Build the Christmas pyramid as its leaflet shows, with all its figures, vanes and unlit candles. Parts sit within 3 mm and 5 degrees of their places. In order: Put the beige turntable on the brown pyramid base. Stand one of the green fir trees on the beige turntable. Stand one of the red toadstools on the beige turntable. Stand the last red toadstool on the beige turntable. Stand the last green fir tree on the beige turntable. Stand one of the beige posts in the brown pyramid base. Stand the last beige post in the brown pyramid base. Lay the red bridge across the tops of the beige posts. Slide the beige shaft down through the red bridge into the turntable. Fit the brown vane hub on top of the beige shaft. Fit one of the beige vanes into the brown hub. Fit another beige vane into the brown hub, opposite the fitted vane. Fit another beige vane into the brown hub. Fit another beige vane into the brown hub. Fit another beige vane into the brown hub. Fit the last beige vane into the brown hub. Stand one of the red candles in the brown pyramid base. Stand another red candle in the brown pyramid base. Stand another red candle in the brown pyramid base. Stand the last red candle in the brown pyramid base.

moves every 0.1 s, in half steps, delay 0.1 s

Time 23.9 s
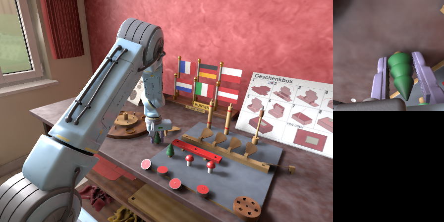C525 R492623438501600501597499523030e486515381

R500496500
R500480500
R499462502
R485446515500494500500
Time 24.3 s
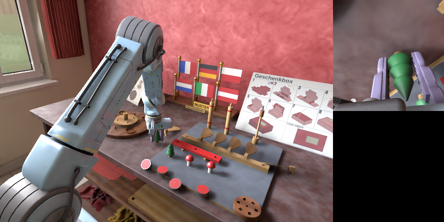C525 R492620438501600501597499523030e486514380

R470438532500486500500
R452450551500476500500
R440470565498468501500
R431482572498466501500
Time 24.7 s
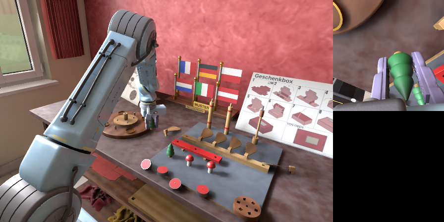C525 R485609446501600501593499536030e482510379

R431484572500466500500
R431484572502466501500
R433484571502466499500
R433482571500466500500
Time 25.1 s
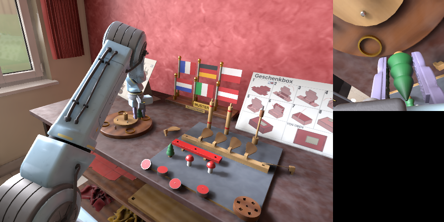C525 R470605462501600501580499559030e475517388

R431484572500468500500
R433488571500468500500
R438496566500468500500
R452518551502476499500
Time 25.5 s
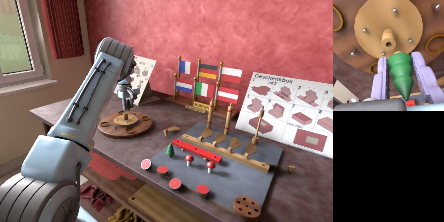C525 R455601478501600501563499578030e465528399

R468538534502484499500
R482540518
R494536508501498502500
R499520502
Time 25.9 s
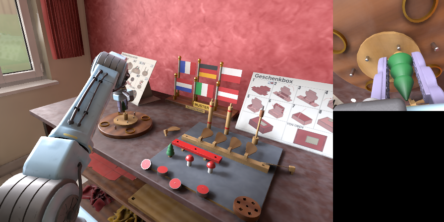C525 R449609485501600501555499584030e459539406

R500506500500500500500
hold
hold
R502504499
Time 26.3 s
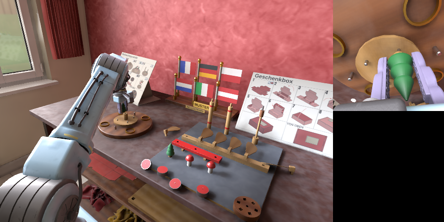C525 R449610485500600501554499584030e459540406

R502506501502500499500
R502508501
R500510500
R500514500
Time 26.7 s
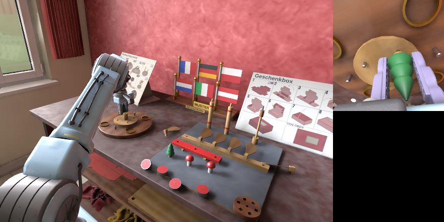C525 R449612485501600502554498584030e459540406

R500514500
R500510500
hold
hold
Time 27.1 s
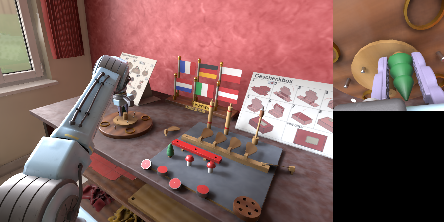C525 R449614485501600502554498584030e460542407

hold
R500498500500500500510
R500498500500500500507
R500500500
hold
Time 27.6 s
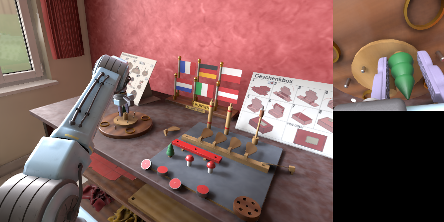C525 R449614485501600502554498584037e460542407

hold
hold
R499482498500500500506
R497460497
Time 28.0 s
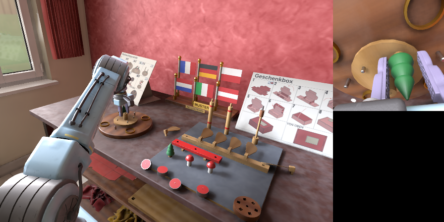C525 R449614485501600502554498584037e460542407

R497438497
R501430498
R515426485500504500500
R528438467500506500500
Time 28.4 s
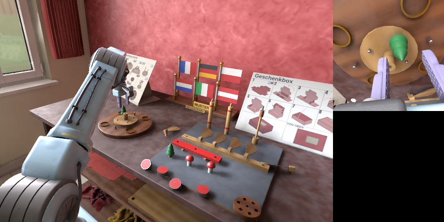C525 R449600484501600502555498584043e459536404

R549468444500510500500e547436455
R563498428498514501500
R570510419498516501500
R568510418500516500500
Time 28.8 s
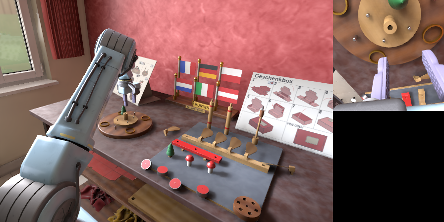C525 R461595471501600502562498579043e467522395

R570510417500516500500
R572510417499516502500
R570510417499516502500
R572510417498516501500
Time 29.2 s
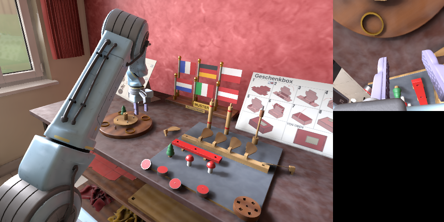C525 R476597452500600502571499570043e477511381

R570508417498516501500
R570510419500516500500
R570510417500516500500
R570510417498514501500
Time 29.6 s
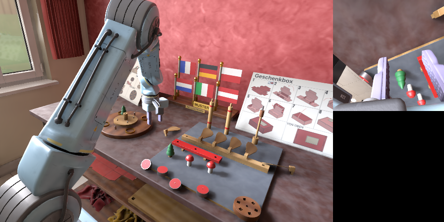C525 R491600433500600501579499561043e484503369

R570510417498514501500
R570510417500516500500
R570510417500516500500
R570510417498516501500e530490452
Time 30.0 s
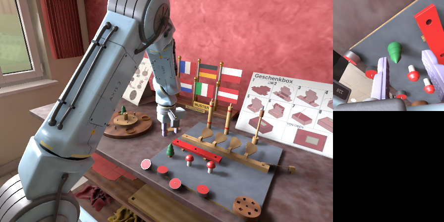C525 R507602415500600501586499551043e489498357

R570512417498516501500
R567512422500514500500
R547520445500510500500
R525528470500506500500
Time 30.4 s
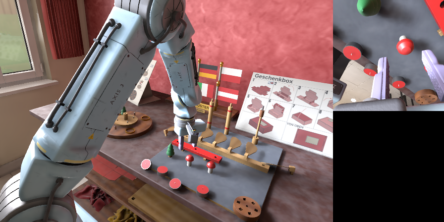C525 R521605397500600501591500541043e495497347

R509522489
hold
R500500500
hold
R500502500
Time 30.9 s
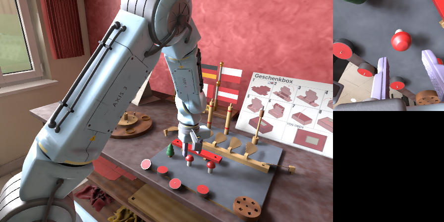C525 R523608395500600501592500540043e498498346

R498510507499500498500
R498518515
R498528515
R502534508
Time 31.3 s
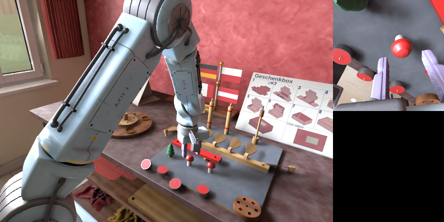C525 R523611397501600500592499540043e499499348

R503530503
R503522503
R502512501
R502504499
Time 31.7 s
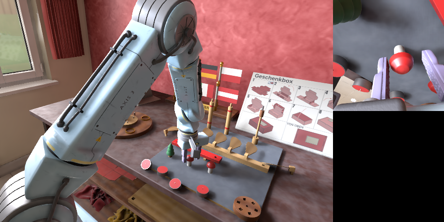C525 R523617398500600500592500540043e501503352

hold
hold
R500500500498500501460
R500500500498500501460
R500500500500500500460
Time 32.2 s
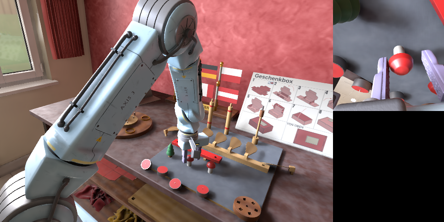C525 R524617398500600500592500540040e502503352

R500500500500500500465
hold
hold
R500498500
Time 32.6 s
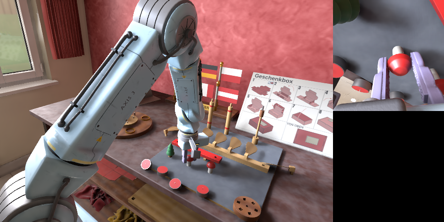C525 R524617398500600500592500540028e502503352

R500480500
R501456502
R492430509502502499500
R481416520500506500500
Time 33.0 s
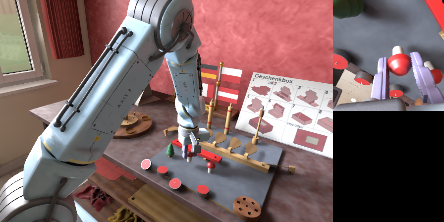C525 R523611398500600500592500539028e500501350

R455432540500512500500
R433462563500518500500
R422486575500522500500
R418496578500522500500
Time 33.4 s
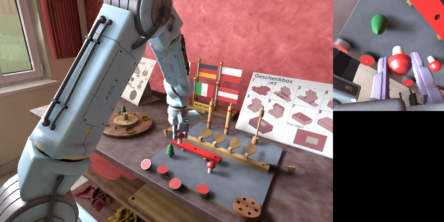C525 R512598409501600500596499529028e490495350

R420502577500522500500
R418504578501522502500
R418502576501522502500
R418500578500522500500
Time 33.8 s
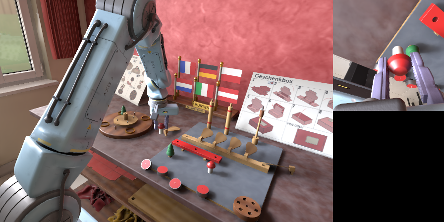C525 R494598426500600500599500512028e483498362

R420502577500522500500
R418504578502522499500
R420504575502522499500
R420502575500522500500e462536555
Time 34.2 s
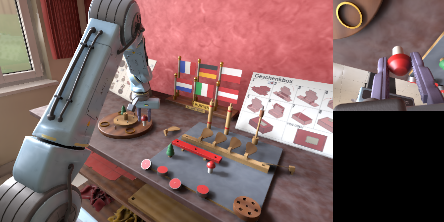C525 R477599443500600501600500495028e474502374

R418502578500522500500
R420502577500522500500
R418502576502522499500
R420504575502522499500
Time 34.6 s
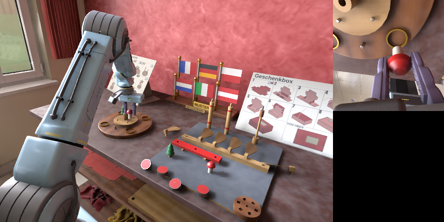C525 R459599460500600500598500478028e464511386

R427512571502520499500
R435522562500518500500
R457534539500512500500
R480538518
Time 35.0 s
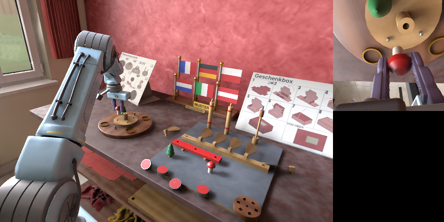C525 R444602475501600501593500464028e452523398

R497526505502502501500
hold
hold
R500498500
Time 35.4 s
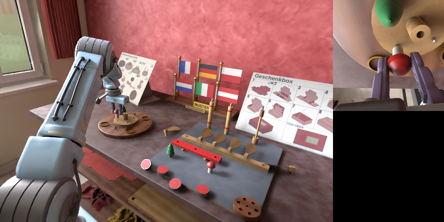C525 R443607476500600502593501462028e451527400

R500500500
R499502498498500501500
R499506498
R499510498498500501500
R499512498
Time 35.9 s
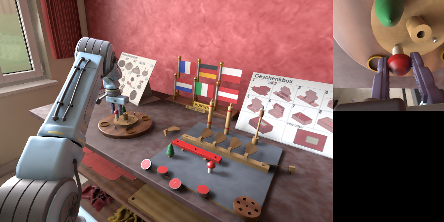C525 R443608476500600501593500462028e451528401

R500514500
R500514500
R500510500
hold
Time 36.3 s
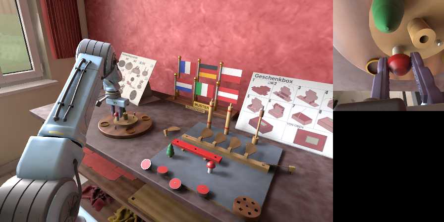C525 R442611476500600500593500462028e451529401

hold
hold
R500500500500500500510
R500500500500500500507
hold
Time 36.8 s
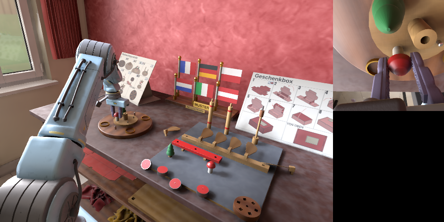C525 R442611476500600500593500462031e451529401

hold
hold
hold
R498484501500500500507
R496464501
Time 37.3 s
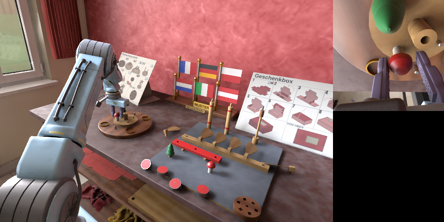C525 R442611476500600500593500462035e451529401

R505442494500498500500
R518436484500496500500
R545458460500492500500
R568486441500488500500
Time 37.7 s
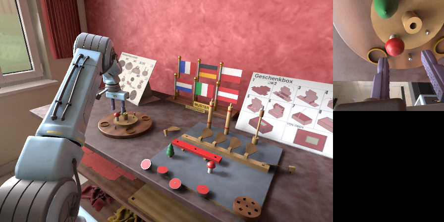C525 R444600474500600500593500464042e452523398

R580502431500488500500
R580504429500486500500
R578504430498486501500e555462453
R580506429498486501500
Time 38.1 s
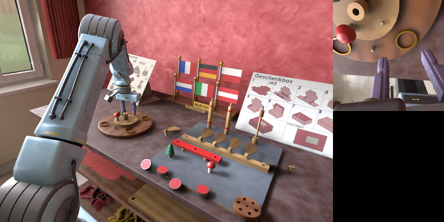C525 R460599460500600501596500473042e462512387

R580506429500486500500
R576504432500486500500
R578504432500486500500
R578504432500486500500
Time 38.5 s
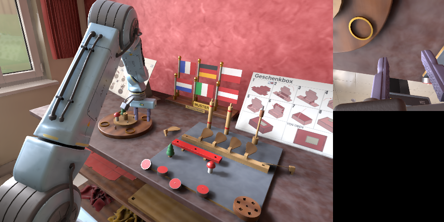C525 R477600444500600500599500484042e473505377

R578504430500486500500
R578506432498486501500
R580506431498486501500
R578506432500486500500
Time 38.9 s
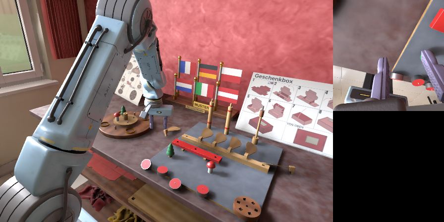C525 R494601428500600500600500495042e481500366

R580504429500486500500
R580504429500486500500
R578506430500486500500
R578506432500486500500
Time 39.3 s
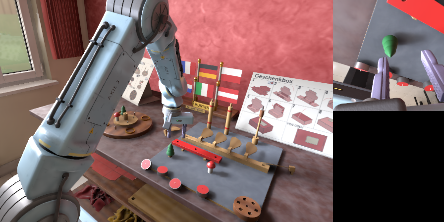C525 R512602413499600500600501506042e490498356

R578506430500486500500
R578506430500488500500
R576506432500488500500
R574508437499488498500
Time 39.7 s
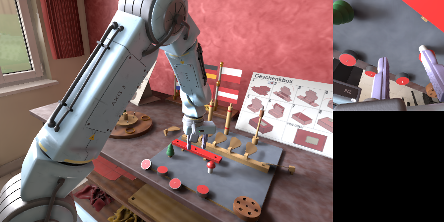C525 R529604397499600500599501516042e498498347

R550518457499490498500
R523526479
R508520491
hold
